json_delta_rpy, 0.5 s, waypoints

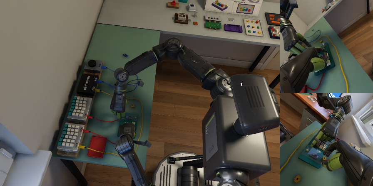R 496 -173 53, -2 5 -100, 0 100 5, 19, tips 18 30 124, 23 64 125, 6 65 125, -10 40 65, -21 40 58. L 438 -77 12, 1 -11 -99, -7 99 -11, 0, tips 33 -78 94, 29 -110 121, 6 -40 64, -10 -38 59, -22 -38 55. Base. Camera 380 390 1140, 3 -55 -84, -99 -12 4

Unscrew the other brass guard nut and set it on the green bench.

{"right": {"position": {"x": -1.1, "y": 1.0, "z": 0.1}, "rotation": {"roll": 0.1, "pitch": -0.2, "yaw": -38.1}, "grip": 0.21, "thumb": {"thumb_x": -2.3, "thumb_y": -1.2, "thumb_z": -0.2}, "index": {"index_x": 0.1, "index_y": 0.1, "index_z": 0.1}, "middle": {"middle_x": 0.0, "middle_y": 0.1, "middle_z": 0.0}, "ring": {"ring_x": 0.0, "ring_y": 0.0, "ring_z": 0.2}, "little": {"little_x": 0.6, "little_y": -1.0, "little_z": 1.9}}, "left": {"position": {"x": -0.1, "y": 4.2, "z": -11.2}, "rotation": {"roll": 2.9, "pitch": 0.1, "yaw": 0.0}, "thumb": {"thumb_x": -0.1, "thumb_y": -0.8, "thumb_z": 0.1}, "index": {"index_x": -1.9, "index_y": 16.4, "index_z": 4.2}, "ring": {"ring_x": -0.2, "ring_y": 0.1, "ring_z": 0.3}, "little": {"little_x": 0.2, "little_y": 0.0, "little_z": -0.1}}, "base": {"forward": 0.0, "left": -0.2, "turn_left": 0.0}}
